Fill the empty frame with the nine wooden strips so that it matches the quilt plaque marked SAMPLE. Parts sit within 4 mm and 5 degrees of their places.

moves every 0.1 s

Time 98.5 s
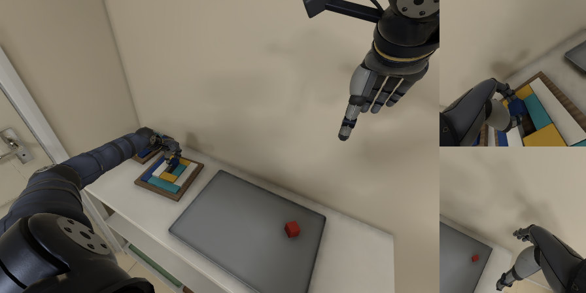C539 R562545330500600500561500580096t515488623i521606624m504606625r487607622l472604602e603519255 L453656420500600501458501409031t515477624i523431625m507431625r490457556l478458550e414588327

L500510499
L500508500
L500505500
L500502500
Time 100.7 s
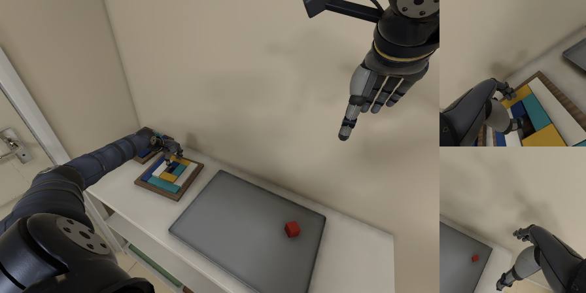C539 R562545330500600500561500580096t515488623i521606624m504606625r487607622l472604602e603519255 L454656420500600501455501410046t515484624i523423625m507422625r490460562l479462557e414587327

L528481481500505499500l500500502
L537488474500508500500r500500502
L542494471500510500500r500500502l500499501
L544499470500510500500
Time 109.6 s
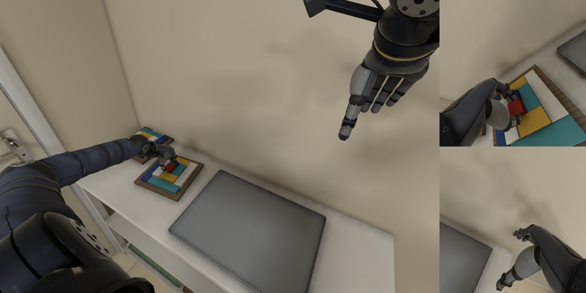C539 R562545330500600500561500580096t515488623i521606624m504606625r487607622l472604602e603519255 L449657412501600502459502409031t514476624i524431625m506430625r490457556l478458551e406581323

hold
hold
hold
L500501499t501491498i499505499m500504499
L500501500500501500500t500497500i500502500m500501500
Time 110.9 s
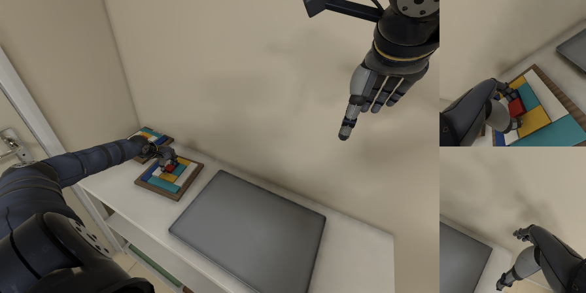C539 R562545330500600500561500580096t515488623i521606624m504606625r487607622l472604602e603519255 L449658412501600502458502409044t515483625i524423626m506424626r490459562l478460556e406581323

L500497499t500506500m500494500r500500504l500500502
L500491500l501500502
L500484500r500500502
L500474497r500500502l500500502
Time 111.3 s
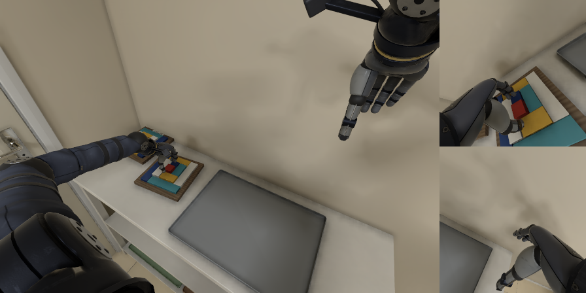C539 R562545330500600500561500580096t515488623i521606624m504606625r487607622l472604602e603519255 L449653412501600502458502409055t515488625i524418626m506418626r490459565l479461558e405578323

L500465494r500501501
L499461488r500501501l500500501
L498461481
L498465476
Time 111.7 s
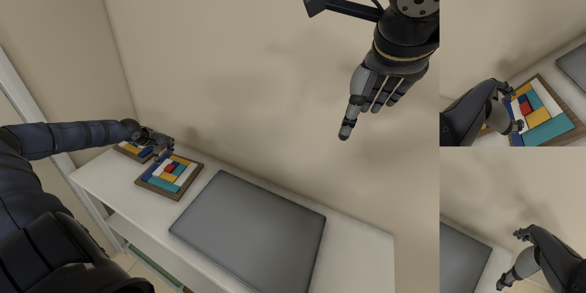C539 R562545330500600500561500580096t515488623i521606624m504606625r487607622l472604602e603519255 L449636406500600502458502409055t515488625i524418626m506418626r490460566l478460559e399558322

L499472475
L499480480
L499487486
L499494493
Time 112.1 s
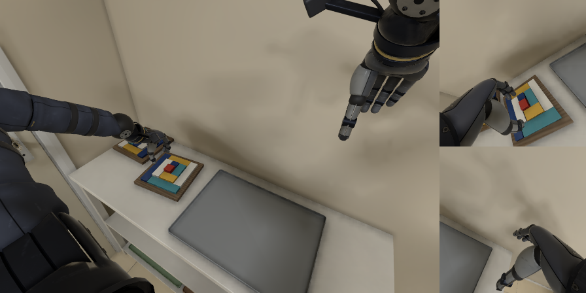C539 R562545330500600500561500580096t515488623i521606624m504606625r487607622l472604602e603519255 L448628398501600502458502409055t515488625i524418626m506418626r490460566l478460559e401535321

L499498498
hold
hold
hold
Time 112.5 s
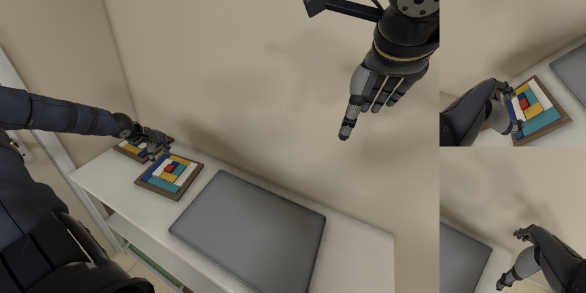C539 R562545330500600500561500580096t515488623i521606624m504606625r487607622l472604602e603519255 L448628398501600502458502409055t515488625i524418626m506418626r490460566l478460559e401534321

hold
hold
hold
hold
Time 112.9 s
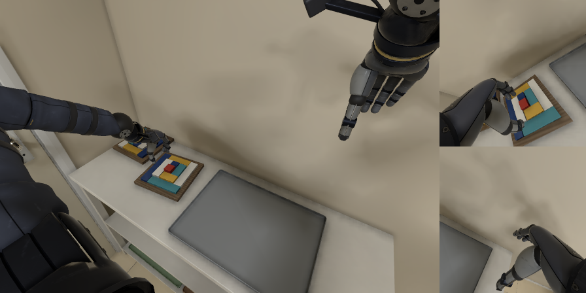C539 R562545330500600500561500580096t515488623i521606624m504606625r487607622l472604602e603519255 L448628398501600501458502409055t515488625i524418626m506418626r490460566l478460559e401534321

hold
hold
hold
hold
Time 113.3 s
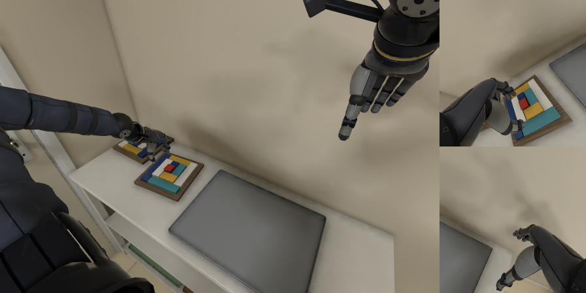C539 R562545330500600500561500580096t515488623i521606624m504606625r487607622l472604602e603519255 L448628398501600501458502409055t515488625i524418626m506418626r490460566l478460559e401534321

done
